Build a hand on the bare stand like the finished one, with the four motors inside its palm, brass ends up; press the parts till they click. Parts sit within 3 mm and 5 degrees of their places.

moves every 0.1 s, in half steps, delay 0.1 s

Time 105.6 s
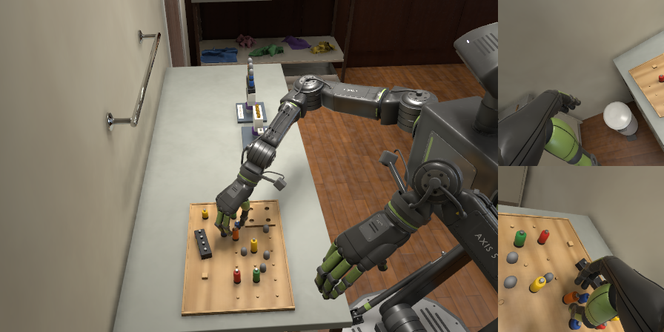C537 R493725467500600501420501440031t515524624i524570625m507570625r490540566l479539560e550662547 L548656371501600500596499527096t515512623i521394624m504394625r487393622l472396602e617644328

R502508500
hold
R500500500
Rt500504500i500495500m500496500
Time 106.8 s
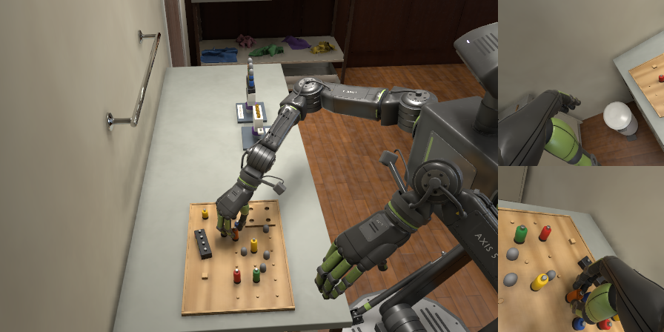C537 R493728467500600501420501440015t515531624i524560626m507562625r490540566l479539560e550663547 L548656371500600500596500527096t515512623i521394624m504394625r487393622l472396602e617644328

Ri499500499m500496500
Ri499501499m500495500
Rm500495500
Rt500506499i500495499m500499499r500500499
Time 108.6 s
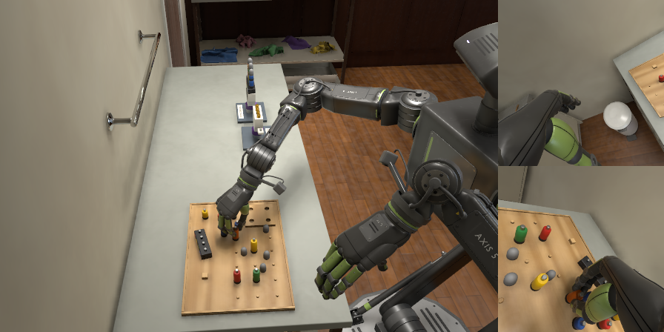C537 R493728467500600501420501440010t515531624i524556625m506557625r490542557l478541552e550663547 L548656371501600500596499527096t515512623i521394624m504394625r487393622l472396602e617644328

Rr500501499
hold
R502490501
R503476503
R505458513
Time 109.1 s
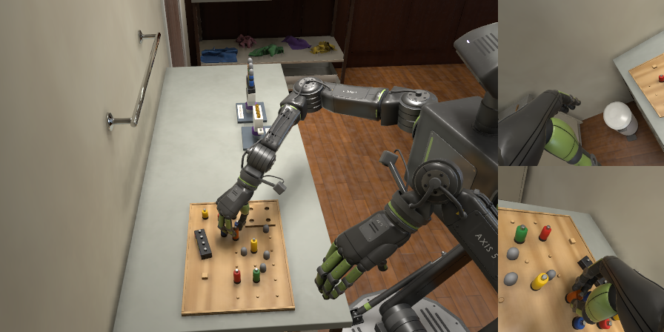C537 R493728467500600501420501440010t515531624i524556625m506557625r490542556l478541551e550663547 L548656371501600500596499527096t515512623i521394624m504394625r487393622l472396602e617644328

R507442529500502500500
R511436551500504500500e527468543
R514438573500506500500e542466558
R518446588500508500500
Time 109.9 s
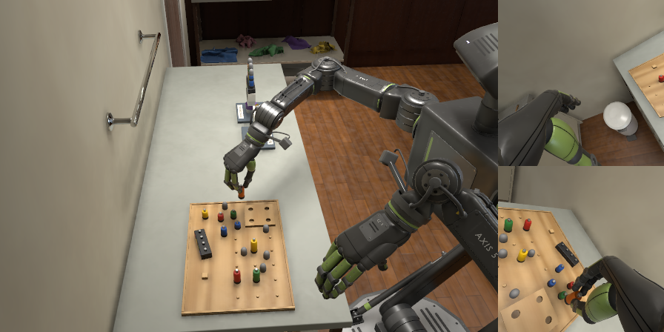C537 R498707494499600501416500446010t515532624i524556625m506557625r490542556l478541551e567655566 L548656371500600500596500527096t515512623i521394624m504394625r487393622l472396602e617644328

R520472602501508498500
R520476602501508498500
R522478602500508500500
R522482602500508500500
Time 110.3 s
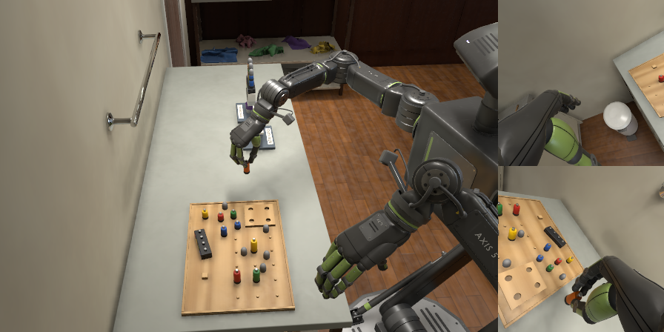C537 R502701516500600501413501451010t514532624i524555625m506557625r490542556l478541551e581655576 L548656371500600500596500527096t515512623i521394624m504394625r487393622l472396602e617644328

R522484602500508500500
R520486602502508500500
R522486602502508500500
R522490604500508500500
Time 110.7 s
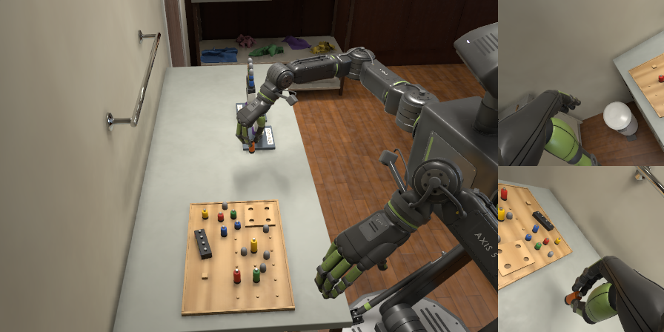C537 R506698538500600501410500456010t514532624i524555625m506557625r490542556l478541551e595655582 L548656371501600500596500527096t515512623i521394624m504394625r487393622l472396602e617644328

R520492604500508500500
R520496602502508500500e539508507 Le500498500
R522500602502510500500
R521506600500508500500
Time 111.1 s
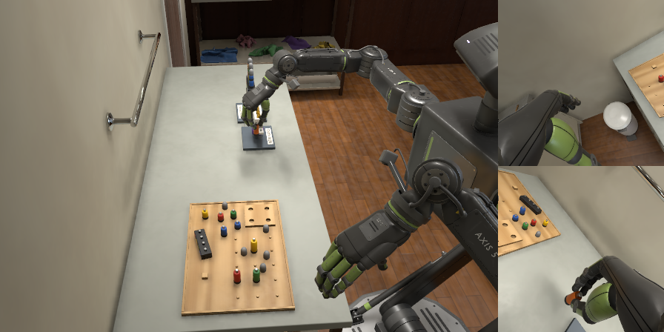C537 R510697560500600501408500461010t514532624i524555625m506557625r490542556l478541551e605656584 L548656372500600500596500527096t515512623i521394624m504394625r487393622l472396602e617644328

R520516594500508500500
R514526571
R508532539502504500500i498491496
R503528514
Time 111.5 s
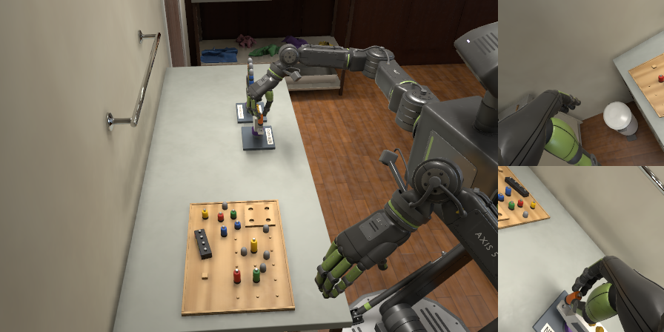C537 R514701580500600501406500467010t514532624i524555625m506557625r490542556l478541551e610656585 L548656372500600500596500527096t515512623i521394624m504394625r487393622l472396602e617644328

R502512501
hold
hold
hold
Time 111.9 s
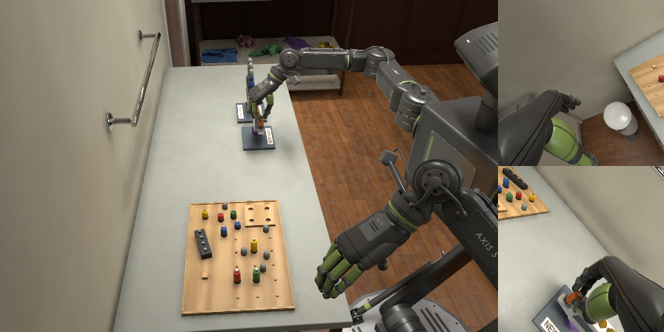C537 R514705582500600501405501467010t514531624i524555625m506557625r490542556l478541551e611656585 L548656371500600500596500527096t515512623i521394624m504394625r487393622l472396602e617644328

hold
hold
R499496496
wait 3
R500500498496500499500
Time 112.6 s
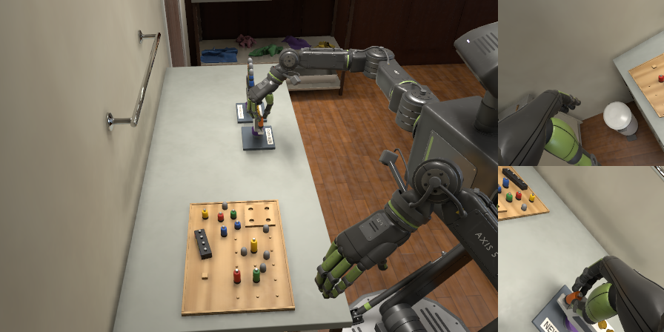C537 R514704582500600502405501467010t514531624i524555625m506557625r490542556l478541551e611656585 L548656371500600500596500527096t515512623i521394624m504394625r487393622l472396602e617644328

R495502497
R496504499496500499500
R500506498
R502506500
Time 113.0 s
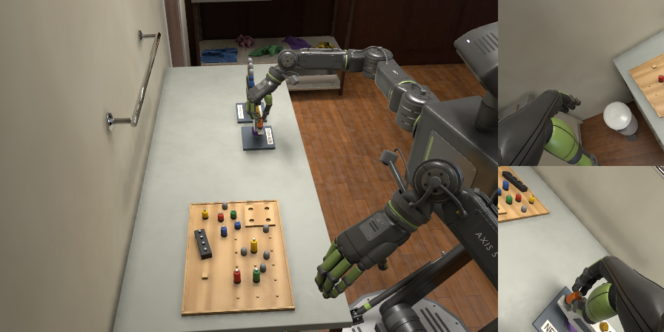C537 R513705582501600499406500467010t514531624i524555625m506557625r490542556l478541551e609656585 L548656372500600500596500527096t515512623i521394624m504394625r487393622l472396602e617644328

R501506498
R502510500t502514496m500493497
R502514500t503516495i498491497m500492496
R502518500t503518494i498490496m500491496
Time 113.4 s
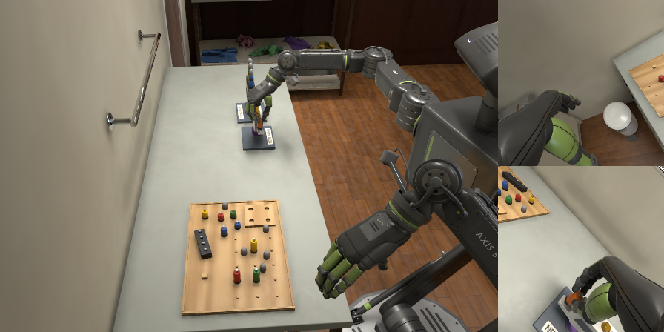C537 R513706582500600498405500467009t514531624i523554624m506558625r490542556l478541551e609656585 L548656371500600500596500527096t515512623i521394624m504394625r487393622l472396602e617644328

R502520500t503519494
R504520499
Rm500491496
R502520501t504520493i498492497
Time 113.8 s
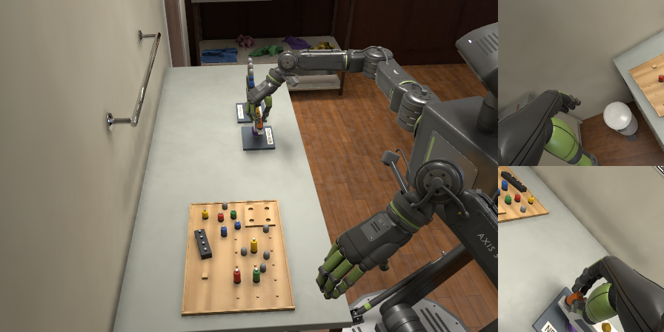C537 R513706581500600498405499468009t513531624i524553624m506557625r490542556l478541551e609656585 L548656371500600500596500527096t515512623i521394624m504394625r487393622l472396602e617644328

hold
hold
R504512501
R504504501
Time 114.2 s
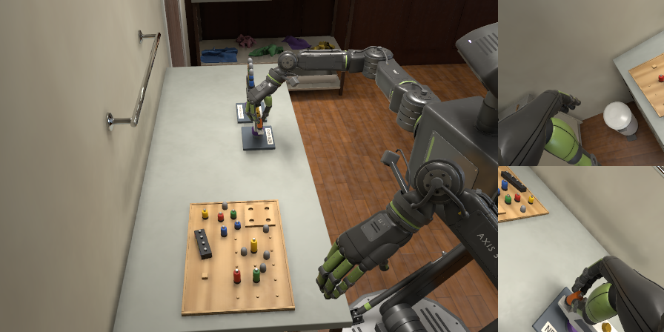C537 R513706581500600498405499468009t514532623i524554625m506558625r490542556l478541551e609656585 L548656371500600500596500527096t515512623i521394624m504394625r487393622l472396602e617644328

R502500500
R504498499
R506492499
R508490498
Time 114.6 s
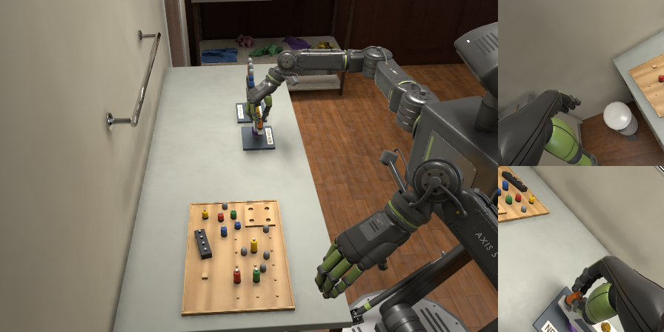C537 R513706582501600498405500467009t514532623i524554625m506558625r490542556l478541551e609656585 L548656372500600500596500527096t515512623i521394624m504394625r487393622l472396602e617644328

R505494497t502513496i498494498m499493497r500501499
R501500498
R501506498
R500508498
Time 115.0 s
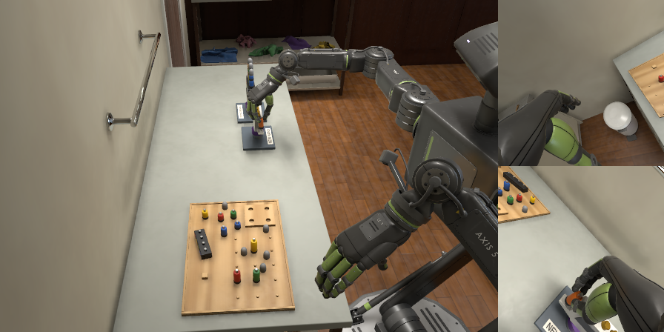C537 R514706582501600498405500467010t514532624i524555625m506558625r490543556l478541551e610656585 L548656371500600500596500527096t515512623i521394624m504394625r487393622l472396602e617644328

R502510500t501514496i499492497
R502514500t501516495m500492496
Rt502518494i498491496m500491496
Rt502519493
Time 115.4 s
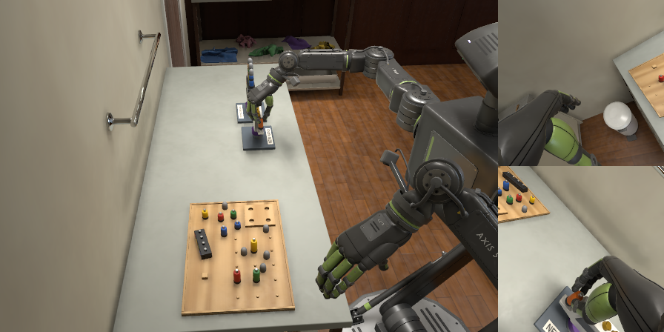C537 R514706581500600498405500468009t514532623i524554625m506558625r490543555l478541551e610656585 L548656371500600500596500527096t515512623i521394624m504394625r487393622l472396602e617644328

hold
Rt502519494
hold
R502504500
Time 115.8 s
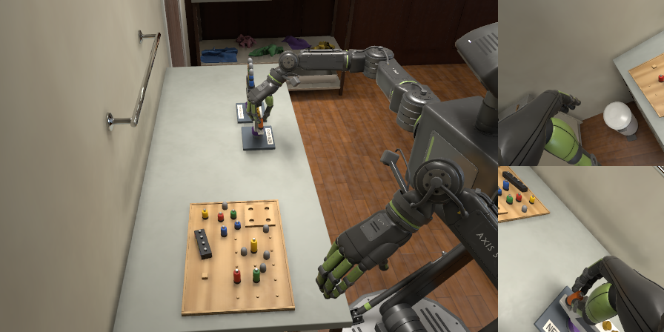C537 R514706581500600498405500468009t514532623i524554625m506558625r490543555l478541551e610656585 L548656371500600500596500527096t515512623i521394624m504394625r487393622l472396602e617644328

R502496500
R502494500
R500490498
R501488496t501512496i498494498m500493497
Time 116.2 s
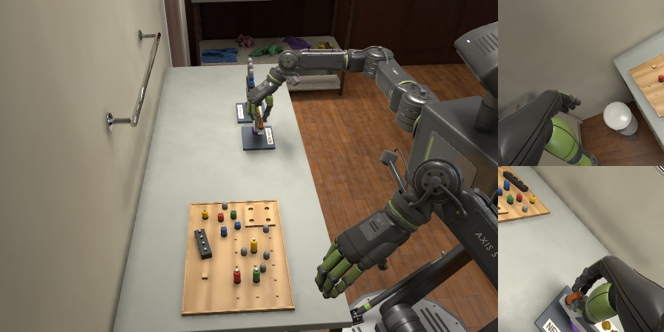C537 R514706582501600498405501467009t514532623i524554625m506558625r490543555l478541551e610656585 L548656372501600500596500527096t515512623i521394624m504394625r487393622l472396602e617644328

R500492494
R501498496
R500504498i499493497
R500508498
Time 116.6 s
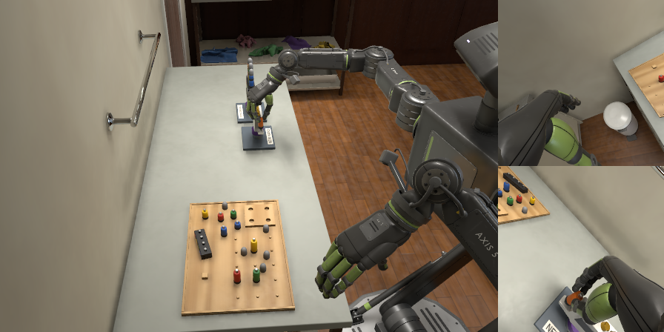C537 R514705581501600498405500467010t514532623i523555625m506558625r490543555l478541551e610656585 L548656371500600500596500527096t515512623i521394624m504394625r487393622l472396602e617644328

R501508498
R501508498
R502508500
hold
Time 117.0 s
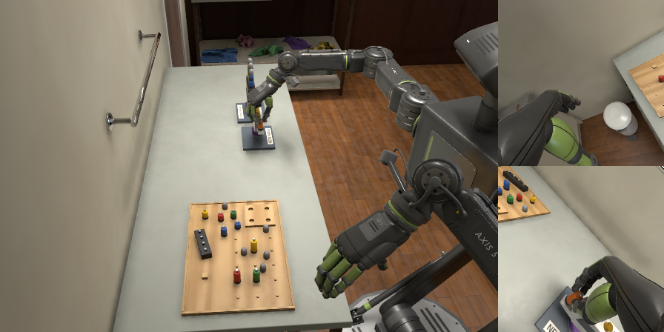C537 R514707581501600498405500467009t514532623i524554625m506558625r490543555l478541551e610656585 L548656372500600500596500527096t515512623i521394624m504394625r487393622l472396602e617644328

R501500498
Rt500515496i498493498m500492497
Rt500513496i498494498m500493497
R502502500t501518495i498492497m500491496
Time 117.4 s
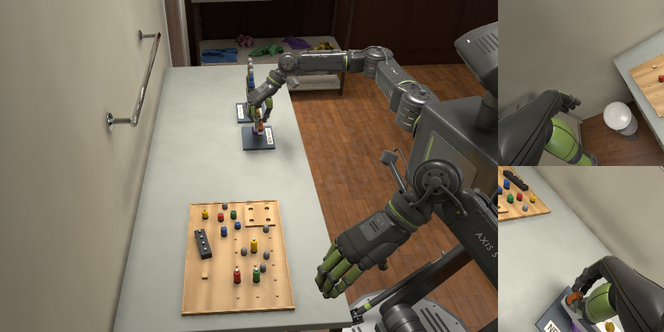C537 R514708581501600498405500467009t514532623i524554625m506558625r490543555l478541551e610656585 L548656371500600500596500527096t515512623i521394624m504394625r487393622l472396602e617644328

R502506501t502523492i497489496m500489495
R503512503t502525491i497488495m500488494e501508498
R503518503
R503524503
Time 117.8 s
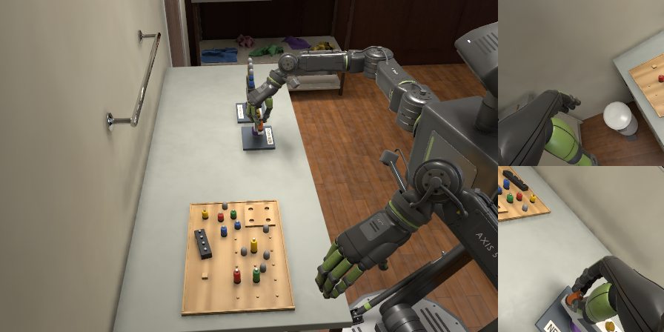C537 R514708581500600498405500467009t513532624i523554625m507558625r490543555l478541551e610657585 L548656371500600500596500527096t515512623i521394624m504394625r487393622l472396602e617644328

R503530505
R504534507t505525490i498489495
R502532508
hold
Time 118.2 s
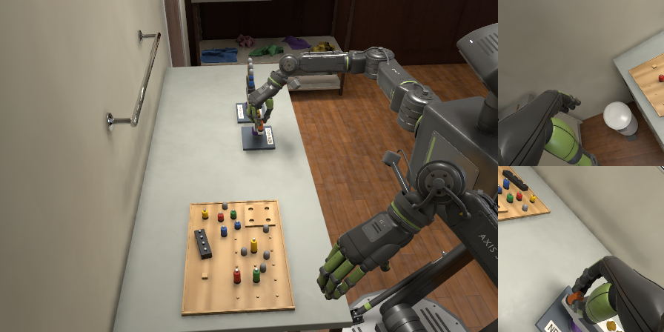C537 R514709581499600498405499468009t513532624i523553624m507557624r490543555l478541551e610657585 L549656371500600500596500527096t515512623i521394624m504394625r487393622l472396602e617644328

R501524506
R501514504
R500508500
R500502500
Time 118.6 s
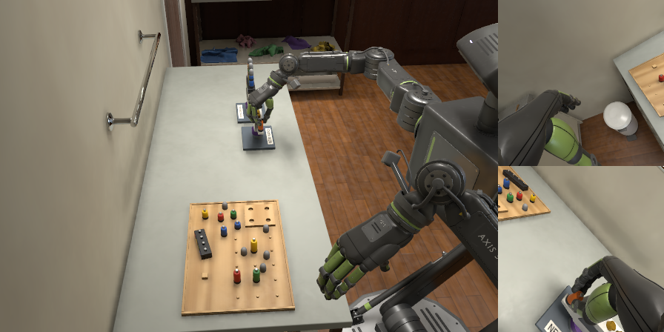C537 R514709581500600498405499467008t513531623i524553624m507558624r490543555l478541551e610657585 L549656371500600500596500527096t515512623i521394624m504394625r487393622l472396602e617644328

R500502500
hold
hold
R500498498
R500492498
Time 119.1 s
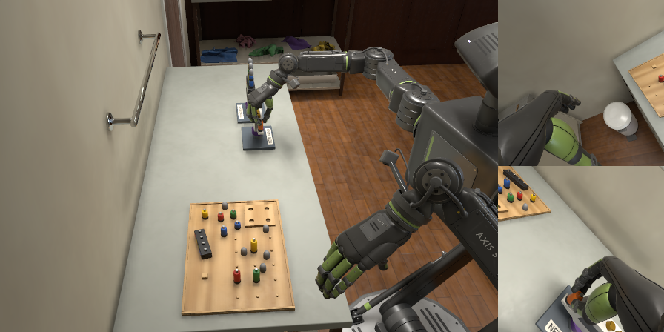C537 R514708581501600498405500467009t513531623i524553624m507558624r490543555l478541551e610657585 L548656371500600500596500527096t515512623i521394624m504394625r487393622l472396602e617644328

hold
Rt503518494i498493497m498492496
Rt503521493m498491496
Rt504523492i497491496m499490495
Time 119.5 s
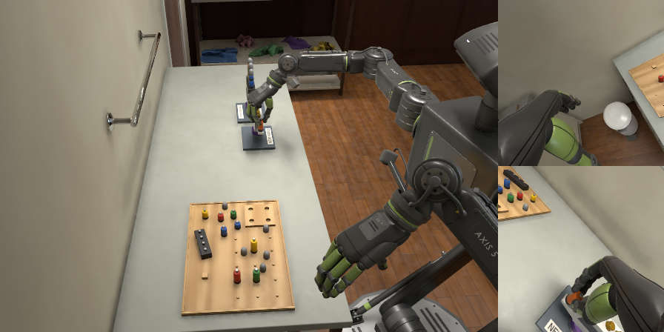C537 R514708581501600498405501467009t514531624i524553624m506558624r490543555l478541551e610657585 L548656372500600500596500527096t515512623i521394624m504394625r487393622l472396602e617644328

Rt503519494i498493497m500492496
Rt501506498i499497499m500497499
Rt500499500i501501500m500501500
Rt500497500i500503500m500503500
Rt500496500i500505500m500505500
R501496498t501493500i501515500m500510500r500498504l500499503
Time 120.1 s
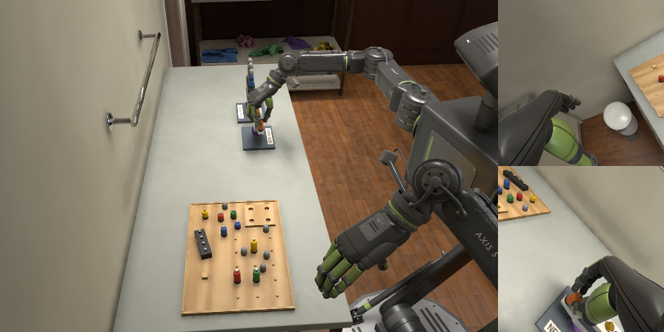C537 R514708581501600498405500467014t513528624i524555625m506560624r490543555l478541551e610657585 L548656371500600500596500527096t515512623i521394624m504394625r487393622l472396602e617644328

R501498498t502493500i500513501m500508501
Rt501498501r500498507l501498506
Rt501502500r500500504l500499503
Rm500501500r500500503
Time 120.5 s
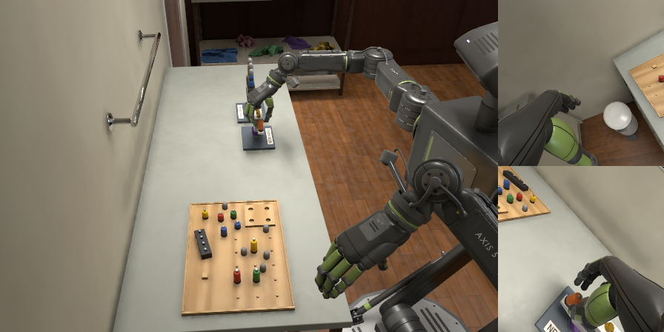C537 R514708581501600498405500467031t515522624i524569625m506568625r490541561l478540555e610657585 L548656371500600500596500527096t515512623i521394624m504394625r487393622l472396602e617644328

Rr500500502l500500502
Rr500500502
Rr500500502
R501496498r500500502l501500502
R501482498
R500470492r500499501
